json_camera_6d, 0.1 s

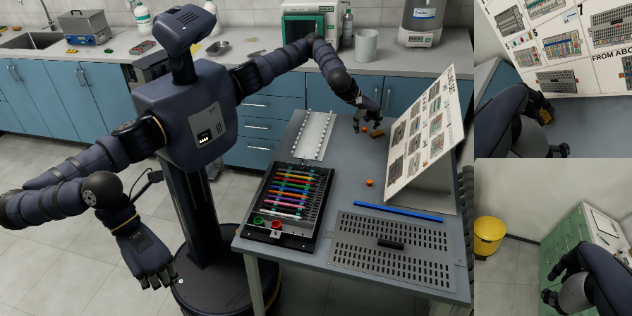R -145 244 736, 13 78 61, 68 38 -62, 5, tips 15 33 124, 16 61 125, 6 44 74, -10 40 66, -21 39 59. L 447 -103 1238, 11 78 61, -97 22 -11, 32, tips 15 -14 124, 15 -80 125, 6 -43 74, -10 -40 66, -22 -40 59. Base. Camera 1707, -13 -78 -61
{"right": {"position": [-0.145, 0.244, 0.736], "rotation": [0.717, -0.500, 0.485, 0.685, 0.377, -0.624], "gripper": 0.005, "thumb": [0.015, 0.033, 0.124], "index": [0.016, 0.061, 0.125], "middle": [0.006, 0.044, 0.074], "ring": [-0.010, 0.040, 0.066], "little": [-0.021, 0.039, 0.059]}, "left": {"position": [0.447, -0.103, 1.238], "rotation": [0.220, 0.581, -0.783, -0.969, 0.225, -0.105], "gripper": 0.032, "thumb": [0.015, -0.014, 0.124], "index": [0.015, -0.080, 0.125], "middle": [0.006, -0.043, 0.074], "ring": [-0.010, -0.040, 0.066], "little": [-0.022, -0.040, 0.059]}, "base": [0.000, 0.000, 0.000]}

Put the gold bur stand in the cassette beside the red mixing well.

{"right": {"position": [-0.145, 0.244, 0.736], "rotation": [0.717, -0.500, 0.485, 0.685, 0.377, -0.623], "gripper": 0.005, "thumb": [0.015, 0.032, 0.124], "index": [0.016, 0.061, 0.125], "middle": [0.006, 0.044, 0.073], "ring": [-0.010, 0.041, 0.065], "little": [-0.021, 0.039, 0.060]}, "left": {"position": [0.481, -0.126, 1.263], "rotation": [0.278, 0.565, -0.776, -0.952, 0.266, -0.148], "gripper": 0.032, "thumb": [0.015, -0.014, 0.124], "index": [0.015, -0.080, 0.125], "middle": [0.006, -0.044, 0.074], "ring": [-0.010, -0.040, 0.065], "little": [-0.021, -0.040, 0.060]}, "base": [0.000, 0.000, 0.000]}
